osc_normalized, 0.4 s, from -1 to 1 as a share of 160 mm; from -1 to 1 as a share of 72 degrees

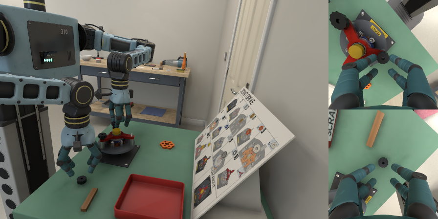R 335 -193 44, 0 0 -100, -81 -59 0, 33, tips 19 -25 131, 19 25 131, -19 24 131, -19 -24 131. L 349 24 98, 0 0 -100, -71 70 0, 24, tips 18 19 131, 19 -21 131, -19 -20 131, -19 19 131. Base. Camera 647 -584 403, -20 92 -34, 97 24 9

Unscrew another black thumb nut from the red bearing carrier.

[0.000, 0.000, 0.000, 0.000, 0.000, 0.000, 0.41, 0.000, 0.000, 0.000, 0.000, 0.000, 0.000, 0.000, 0.000, 0.000, 0.000, 0.000, 0.000, 0.010, -0.016, -0.003, 0.001, 0.002, -0.114, 0.92, 0.000, -0.108, -0.051, 0.000, 0.171, -0.086, 0.000, 0.165, -0.086, 0.000, -0.159, -0.083, 0.000, 0.000, 0.000]
